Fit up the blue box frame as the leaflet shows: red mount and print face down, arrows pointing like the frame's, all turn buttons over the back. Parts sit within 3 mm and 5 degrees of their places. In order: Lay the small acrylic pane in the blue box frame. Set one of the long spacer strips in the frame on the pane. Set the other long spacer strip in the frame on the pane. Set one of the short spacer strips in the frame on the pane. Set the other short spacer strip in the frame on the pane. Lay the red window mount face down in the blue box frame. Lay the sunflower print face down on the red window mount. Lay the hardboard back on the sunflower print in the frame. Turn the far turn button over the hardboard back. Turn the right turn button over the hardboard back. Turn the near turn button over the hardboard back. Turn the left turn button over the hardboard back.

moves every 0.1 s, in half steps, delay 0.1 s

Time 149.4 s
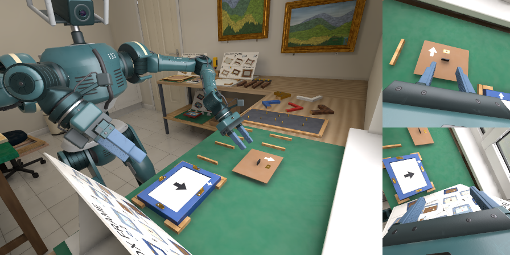C525 R466557339563578502554457428110e357522328 L546602420555571456437500422048e510539515

hold
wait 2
L510506494e503500486
L521516485e505502478
L532524476499498498500e506508468
L537530473
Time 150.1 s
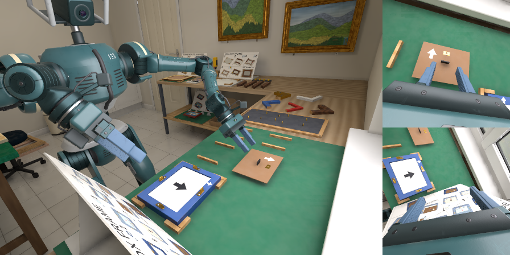C525 R466557339563578502554457428110e357523328 L549605417555571456438500422048e511539512

L534532475
L528530481
L518526487
L506524494
L502522499
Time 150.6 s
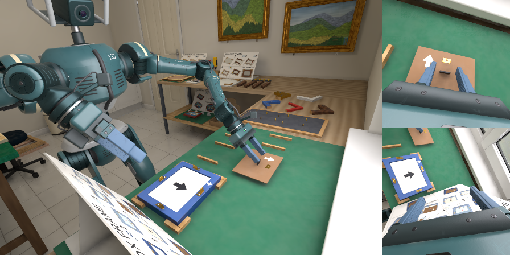C525 R466557339563578502554457428110e357523328 L557613412556570456438500421048e512543503

L500520500
L500514500
hold
hold
L500498500500500500460
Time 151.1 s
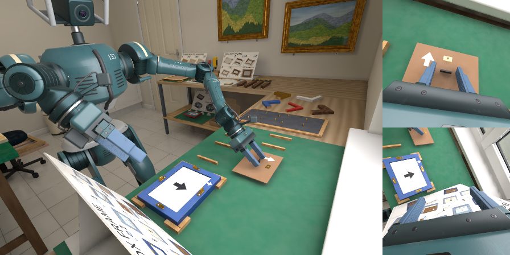C525 R466557339563578502554457428110e357523328 L557616412556570456438500421048e511546502

L500498500500500500460
L500500500500500500460
L500500500500500500465
hold
hold
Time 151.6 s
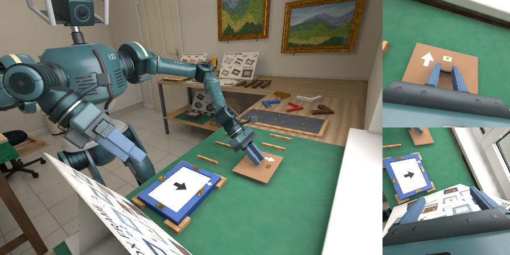C525 R466557339563578502554457428110e357523328 L557616412556570456438500421027e511545502

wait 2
L501484502
L498466501
L484458496
L462460488498500501500
L433468482
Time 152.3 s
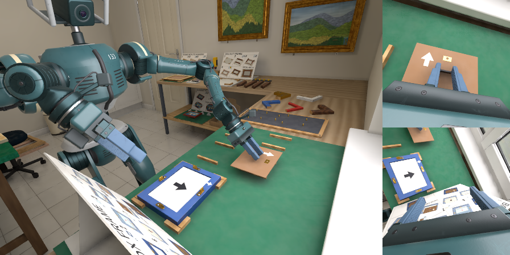C525 R466557339563578502554457428110e357523328 L554609411556570456438500421027e512543504

L407476474499502503500
L394484468498502504500
L388488465
L388492465
L389494467
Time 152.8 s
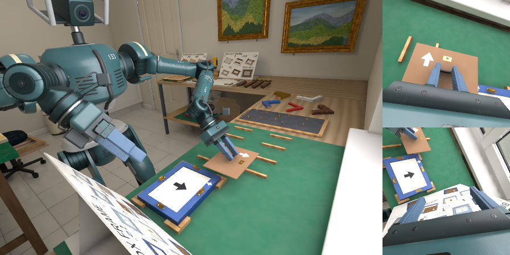C525 R466557339563578502554457428110e357523328 L527604403554571454438497422027e512544500

L388498465
L388502465503500501500e489522423
L388504465504500500500e483522414
L391506466504502500500e475524412
L404512472504500500500
